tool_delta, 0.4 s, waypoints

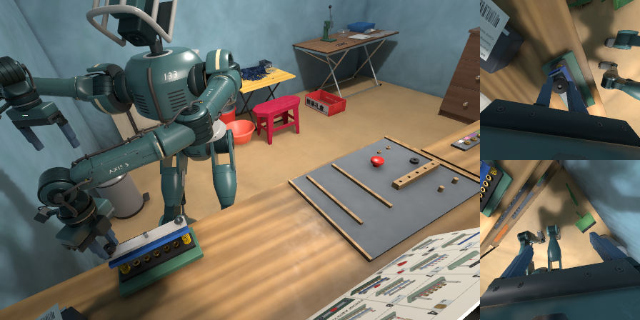R -581 312 578, 0 100 0, -100 0 8, 110. L -390 480 334, -1 100 0, 25 0 97, 27. Base. Camera 623, -8 60 80, 99 13 0

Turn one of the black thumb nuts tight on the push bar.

R499500501500500500500 L498501500500499606491 B500500500
